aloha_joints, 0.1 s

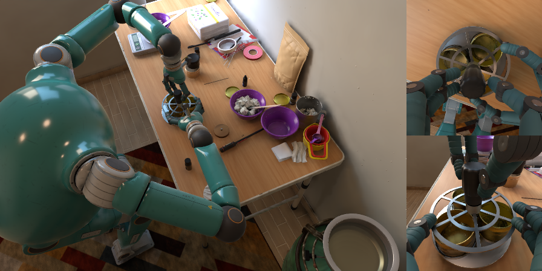R joints 78 62 -63 123 -113 17 -102, 448 50 64, 17 91 -37, 99 -14 9, 104, tips 0 -61 145, 12 60 147, -12 60 147. L joints 114 58 -66 118 -89 94 11, 454 85 109, 0 0 -100, 25 -97 0, 36, tips 0 27 146, 12 -26 147, -12 -26 147. Torso joints 230. Base. Camera 163 -665 1030, 25 49 -84, 85 -52 -5
[1.990, 1.005, -1.157, 2.064, -1.559, 1.646, 0.187, 0.29, 0.000, 0.027, 0.146, 0.012, -0.026, 0.147, -0.012, -0.026, 0.147, 1.368, 1.079, -1.101, 2.142, -1.973, 0.299, -1.778, 0.82, 0.000, -0.061, 0.145, 0.012, 0.060, 0.147, -0.012, 0.060, 0.147, 0.230, 0.000, 0.000, 0.000]

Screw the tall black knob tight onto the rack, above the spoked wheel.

[1.984, 1.003, -1.149, 2.062, -1.562, 1.654, 0.673, 0.29, 0.000, 0.026, 0.146, 0.012, -0.027, 0.147, -0.012, -0.026, 0.147, 1.366, 1.078, -1.107, 2.137, -1.977, 0.301, -1.783, 0.83, 0.000, -0.062, 0.146, 0.012, 0.060, 0.147, -0.012, 0.059, 0.147, 0.230, 0.000, 0.000, 0.000]
